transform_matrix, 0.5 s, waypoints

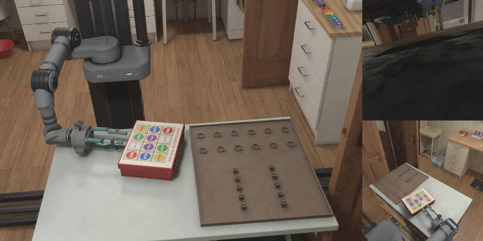R 473 72 67, 25 97 0, -84 21 -50, 50. Base. Camera 1798 271 1164, -79 3 -61, 7 100 -4
matrix: 0.480 -0.841 0.249 0.473 -0.126 0.215 0.968 0.072 -0.868 -0.496 -0.003 0.067; gripper: 0.050
base: 0.000 0.000 0.000

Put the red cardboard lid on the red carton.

matrix: 0.480 -0.841 0.248 0.463 -0.125 0.214 0.969 0.031 -0.868 -0.496 -0.002 0.117
